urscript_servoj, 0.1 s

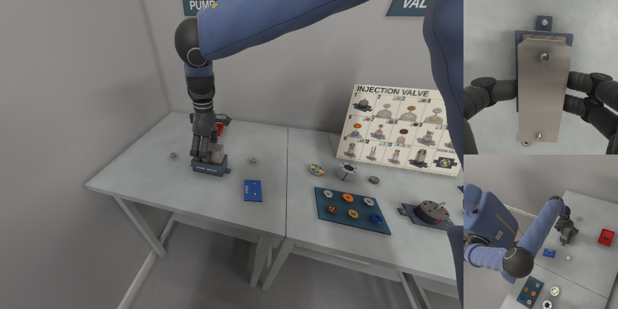R joints 126 10 -110 112 -64 27 25, 614 114 81, 1 0 -100, -98 21 -1, 48, tips 0 -36 159, 15 35 160, -15 34 160. Torso joints 504. Base. Head 3 40. Camera 141 2 479, 76 4 -65, 5 -100 0
servoj([2.1964, 0.1698, -1.9149, 1.9599, -1.1214, 0.4698, 0.4293])
rq_move(175)
set_thumb([0.000, -0.036, 0.159])
set_index([0.015, 0.035, 0.160])
set_middle([-0.015, 0.034, 0.160])
set_torso([0.504])
set_base([0.000, 0.000, 0.0000])
set_head([0.0528, 0.7007])

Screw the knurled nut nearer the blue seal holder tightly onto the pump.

servoj([2.2463, 0.1784, -1.8946, 1.9411, -1.1400, 0.5353, 0.4019])
rq_move(176)
set_torso([0.502])
set_base([0.000, 0.000, -0.0005])
set_head([0.0552, 0.7011])
